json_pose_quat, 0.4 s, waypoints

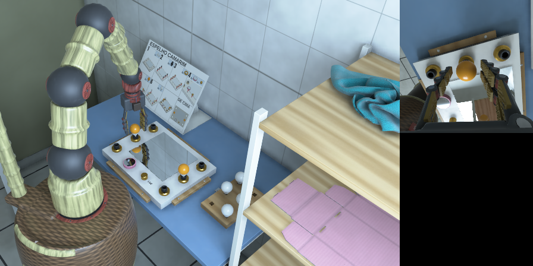R 544 95 101, 1 1 -100, 80 -60 0, 64. Base. Camera -645 -665 1307, 70 27 -66, 40 -92 5
{"arm": {"position": [0.544, 0.095, 0.101], "rotation": [0.001, -0.894, -0.448, -0.004], "gripper": 0.064}, "base": [0.000, 0.000, 0.000]}

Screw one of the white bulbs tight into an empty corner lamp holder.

{"arm": {"position": [0.542, 0.091, 0.132], "rotation": [-0.002, -0.862, -0.506, -0.005]}, "base": [0.000, 0.000, 0.001]}
